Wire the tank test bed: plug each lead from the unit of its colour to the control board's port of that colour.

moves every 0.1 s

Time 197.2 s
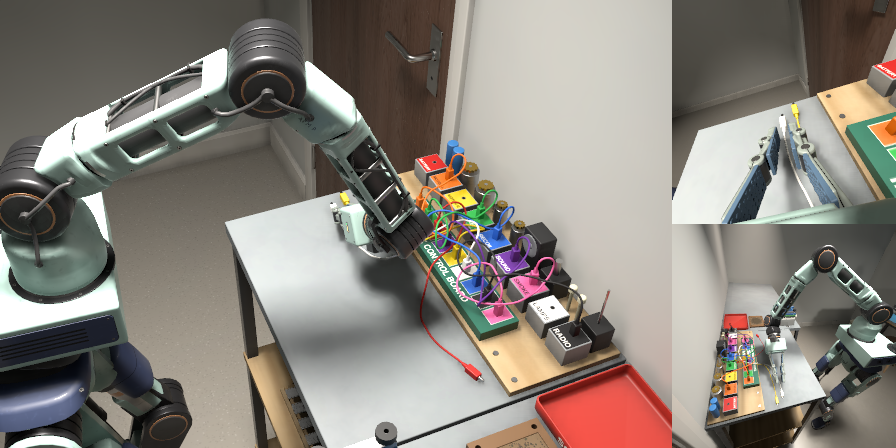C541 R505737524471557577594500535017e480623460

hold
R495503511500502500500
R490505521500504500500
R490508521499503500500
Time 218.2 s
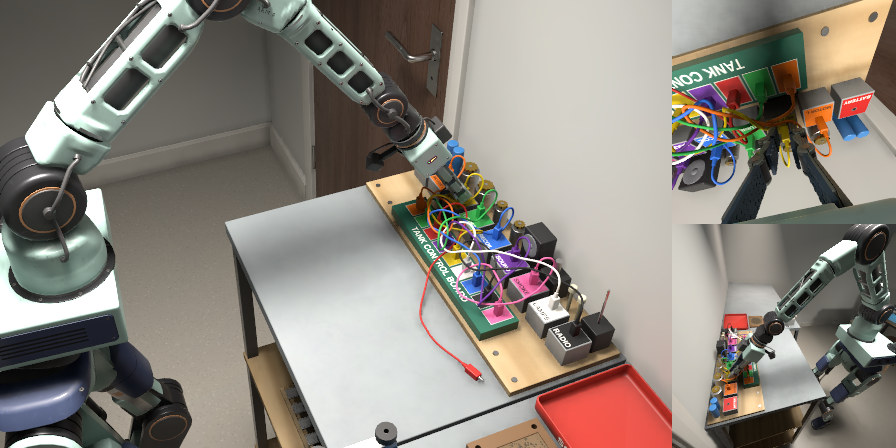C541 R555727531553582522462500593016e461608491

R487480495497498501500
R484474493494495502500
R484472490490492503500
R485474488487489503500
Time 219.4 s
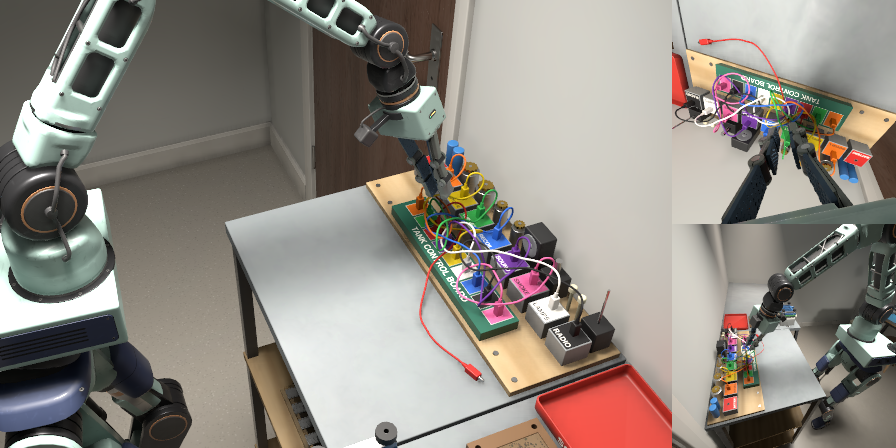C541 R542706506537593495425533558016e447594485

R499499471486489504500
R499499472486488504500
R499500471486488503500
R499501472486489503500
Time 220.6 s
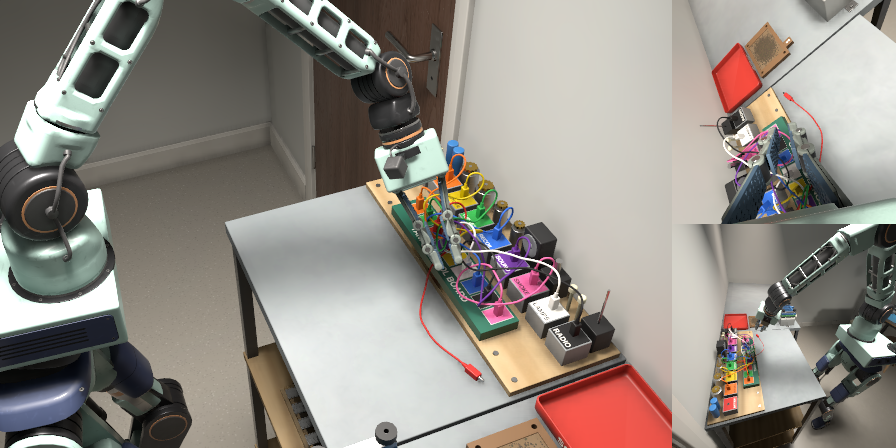C541 R542709468537582455407534486016e449597487

R500510475486488504500e503509513
R501513475486488504500e505512516
R501517478486488503500e507515518
R501520481485488503500
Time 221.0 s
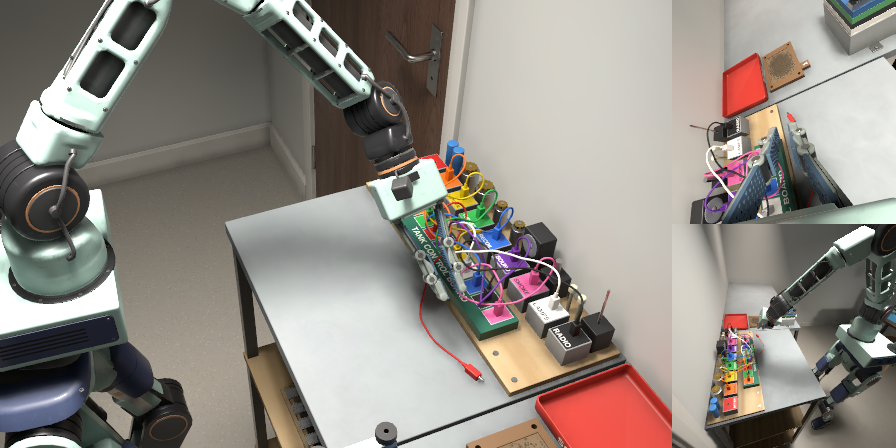C541 R543715458541573446410523463016e452601493

R502524486485488503500
R503527492486488503500
R503529496486489503500
R503529497487489503500
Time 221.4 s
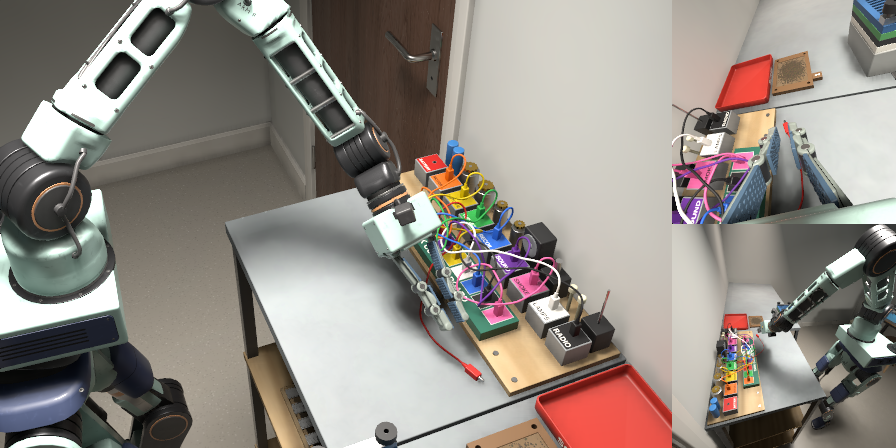C541 R544726454548563439418509444016e456614506

R502524498490492503500
R501519498494495502500
R501513498497498500500
R501507499499499500500
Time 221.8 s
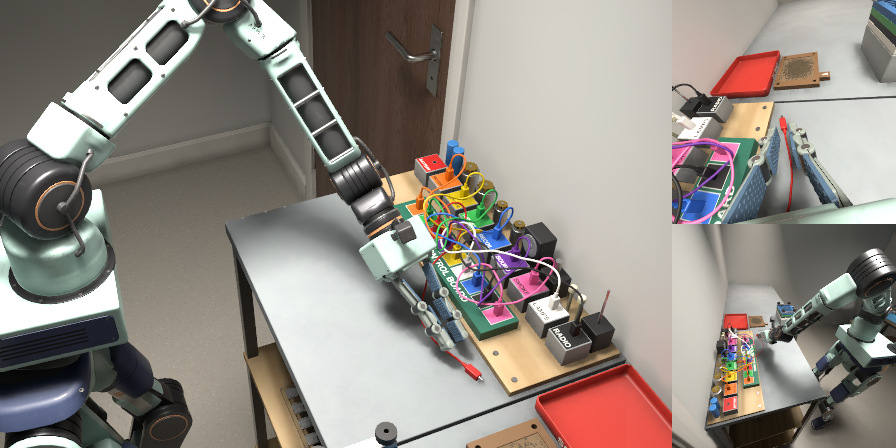C541 R545735453552557437423500436016e458625514

R501503500
hold
hold
hold
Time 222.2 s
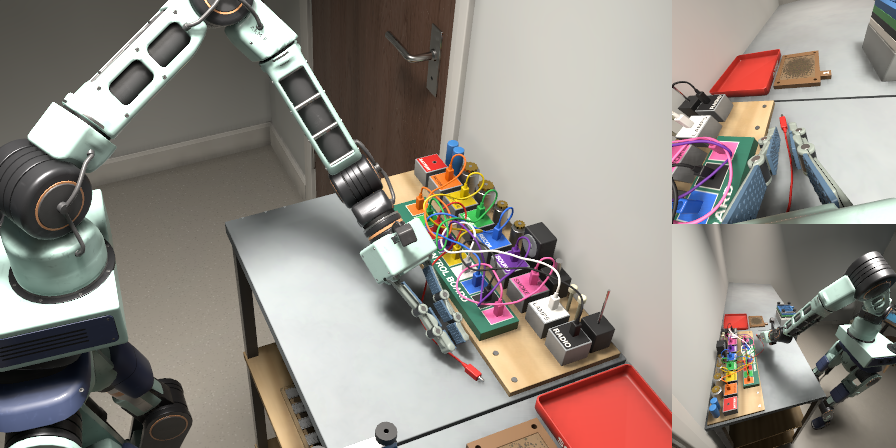C541 R545736453552557437423500436016e458626514

R507503491
R514506483
R515509482
R511510488
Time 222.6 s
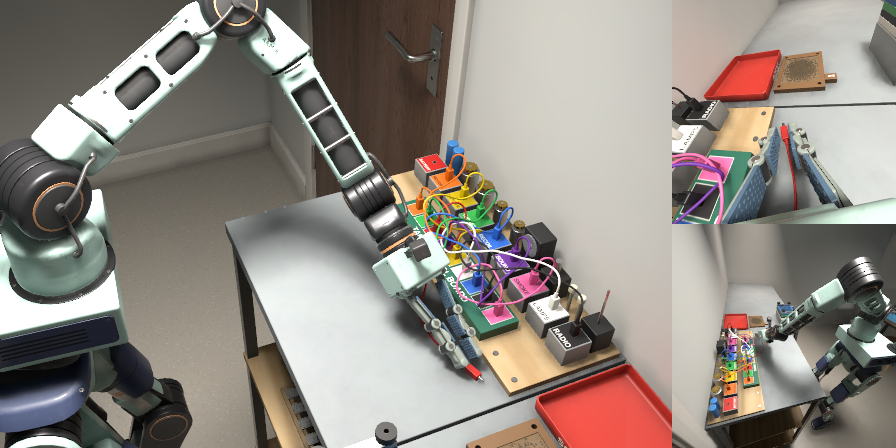C541 R550739447552557437423500436016e462629512

R506510493
R503507497
R501505498
R501503499
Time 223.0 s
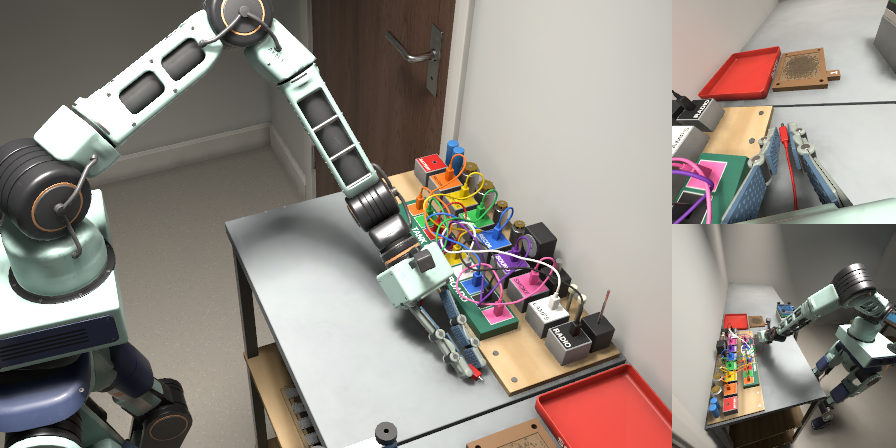C541 R551742445552557437423500436016e464633512

hold
hold
hold
R500501500500500500483
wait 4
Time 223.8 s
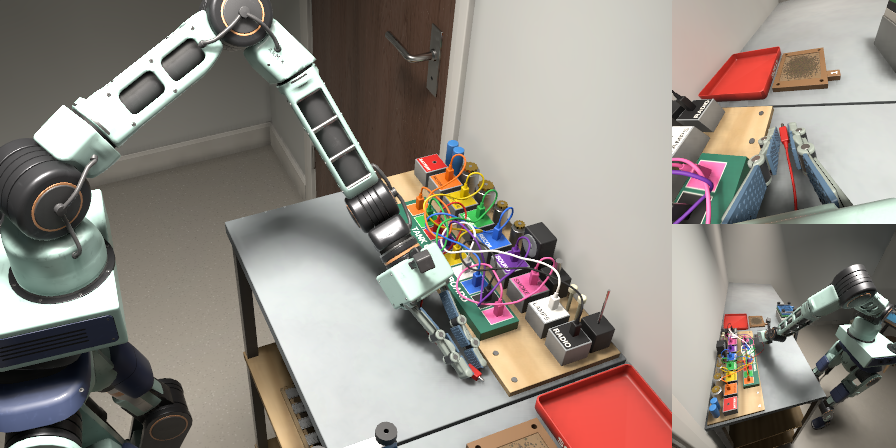C541 R551742445552557437423500436016e464634513

hold
hold
hold
hold
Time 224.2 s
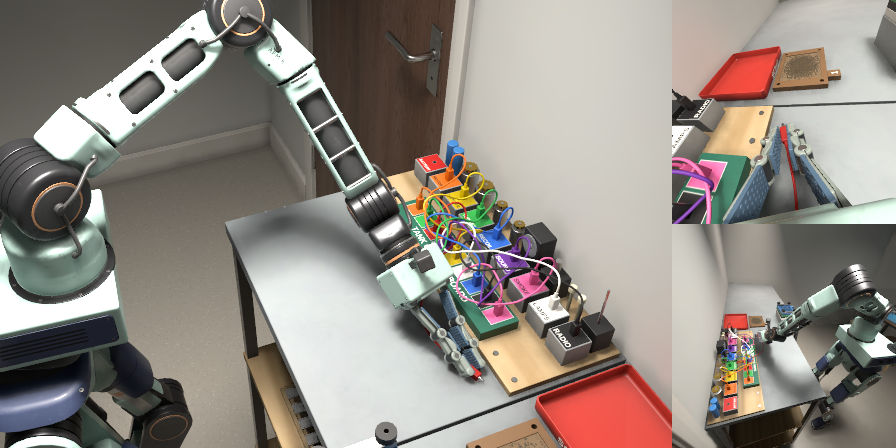C541 R552742445552557437423500436010e464634513

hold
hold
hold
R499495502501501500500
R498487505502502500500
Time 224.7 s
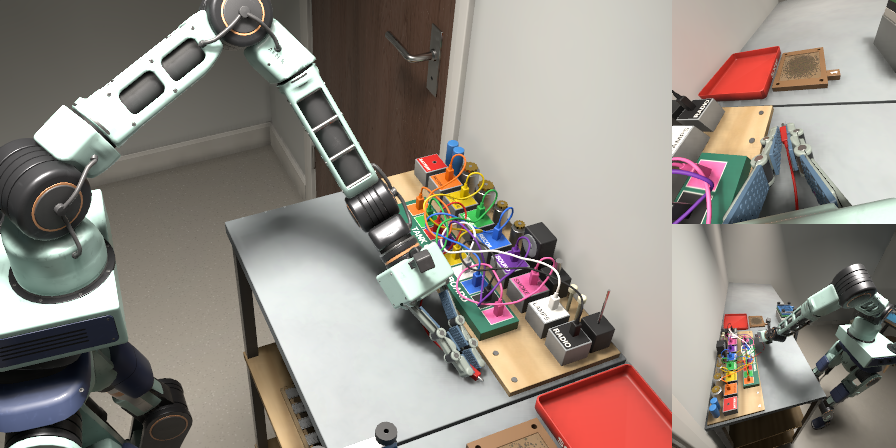C541 R551741445552558437423500437010e464633512

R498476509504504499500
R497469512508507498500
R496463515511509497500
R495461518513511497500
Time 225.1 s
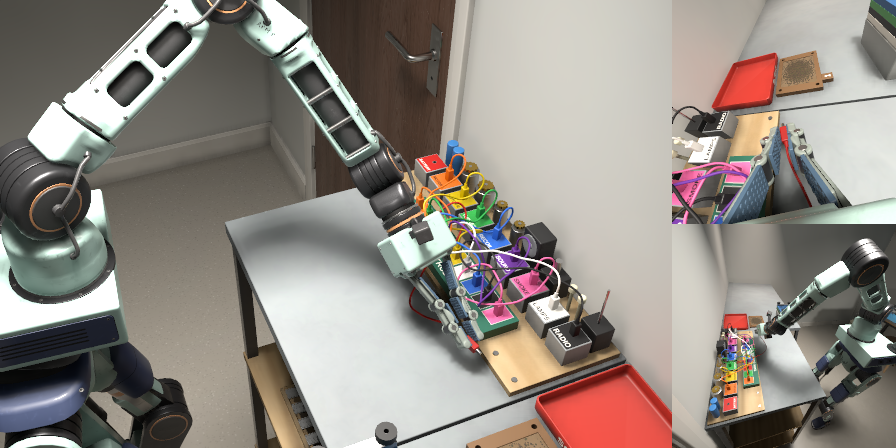C541 R550728451548563439417509444012e460617504

R493465523514512497500
R491470529514512496500
R489477533514512496500
R488482534513512497500
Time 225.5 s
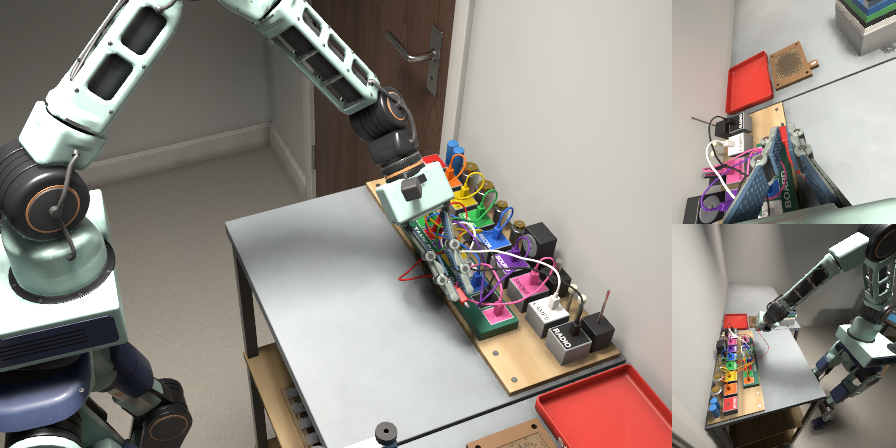C541 R545715462542573446410524463011e453603494

R487486536513512497500
R486489537514511497500
R486491537514511497500
R486492536514512496500
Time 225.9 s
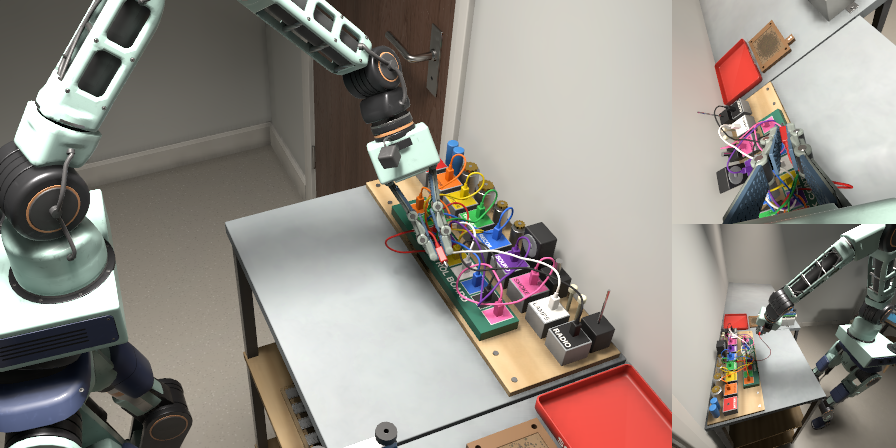C541 R539710478537581455407534485010e448598491

R486494536514512496500
R486495536514511497500
R485496536514511497500
R485497535513511497500
